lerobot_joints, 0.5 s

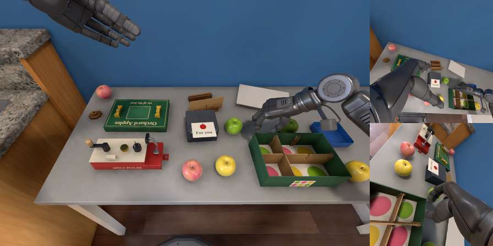R joints 52 60 -43 99 92 -73 -46, 472 -282 118, 10 -7 -99, 30 95 -4, 30, tips 15 25 124, 24 70 126, 7 69 125, -10 40 66, -21 39 60. L joints 91 42 -39 113 85 -95 111, 433 95 450, 3 -81 -59, -89 -28 35, 96, tips 15 12 123, 21 -106 124, 4 -106 125, -13 -107 122, -28 -104 102. Torso joints 284. Base. Head 0 46. Camera 96 -1 572, 66 0 -75, 0 -100 0
{"right_j1.pos": 51.7, "right_j2.pos": 59.9, "right_j3.pos": -42.9, "right_j4.pos": 99.4, "right_j5.pos": 91.7, "right_j6.pos": -73.0, "right_j7.pos": -46.2, "right_grip.pos": 31, "right_thumb_x.pos": 14.9, "right_thumb_y.pos": 24.6, "right_thumb_z.pos": 124.3, "right_index_x.pos": 24.1, "right_index_y.pos": 69.5, "right_index_z.pos": 125.6, "right_middle_x.pos": 6.5, "right_middle_y.pos": 69.3, "right_middle_z.pos": 125.4, "right_ring_x.pos": -9.7, "right_ring_y.pos": 39.9, "right_ring_z.pos": 66.0, "right_little_x.pos": -21.3, "right_little_y.pos": 39.2, "right_little_z.pos": 59.6, "left_j1.pos": 91.0, "left_j2.pos": 42.1, "left_j3.pos": -39.0, "left_j4.pos": 113.4, "left_j5.pos": 85.2, "left_j6.pos": -95.2, "left_j7.pos": 111.3, "left_grip.pos": 100, "left_thumb_x.pos": 15.0, "left_thumb_y.pos": 12.0, "left_thumb_z.pos": 123.1, "left_index_x.pos": 21.1, "left_index_y.pos": -105.6, "left_index_z.pos": 124.2, "left_middle_x.pos": 4.0, "left_middle_y.pos": -106.2, "left_middle_z.pos": 125.3, "left_ring_x.pos": -12.6, "left_ring_y.pos": -106.9, "left_ring_z.pos": 121.5, "left_little_x.pos": -28.1, "left_little_y.pos": -104.4, "left_little_z.pos": 102.2, "t1.pos": 283.9, "forward.pos": 0.0, "left.pos": 0.0, "turn_left.pos": 0.0, "pan.pos": -0.1, "tilt.pos": 45.7}

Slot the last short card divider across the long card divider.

{"right_j1.pos": 61.8, "right_j2.pos": 40.6, "right_j3.pos": -53.2, "right_j4.pos": 101.5, "right_j5.pos": 49.8, "right_j6.pos": -75.1, "right_j7.pos": -6.1, "right_grip.pos": 31, "right_thumb_x.pos": 15.0, "right_thumb_y.pos": 23.8, "right_thumb_z.pos": 124.4, "right_index_x.pos": 24.0, "right_index_y.pos": 69.6, "right_index_z.pos": 125.6, "right_middle_x.pos": 6.5, "right_middle_y.pos": 69.4, "right_middle_z.pos": 125.4, "right_ring_x.pos": -9.8, "right_ring_y.pos": 39.9, "right_ring_z.pos": 65.9, "right_little_x.pos": -20.9, "right_little_y.pos": 38.9, "right_little_z.pos": 59.7, "left_j1.pos": 91.0, "left_j2.pos": 42.1, "left_j3.pos": -39.0, "left_j4.pos": 113.5, "left_j5.pos": 85.3, "left_j6.pos": -95.2, "left_j7.pos": 111.3, "left_grip.pos": 100, "left_thumb_x.pos": 15.0, "left_thumb_y.pos": 12.0, "left_thumb_z.pos": 123.1, "left_index_x.pos": 21.1, "left_index_y.pos": -105.6, "left_index_z.pos": 124.2, "left_middle_x.pos": 4.0, "left_middle_y.pos": -106.2, "left_middle_z.pos": 125.3, "left_ring_x.pos": -12.6, "left_ring_y.pos": -106.9, "left_ring_z.pos": 121.5, "left_little_x.pos": -28.1, "left_little_y.pos": -104.4, "left_little_z.pos": 102.2, "t1.pos": 283.9, "forward.pos": 0.1, "left.pos": -0.2, "turn_left.pos": 0.0, "pan.pos": -0.1, "tilt.pos": 45.8}
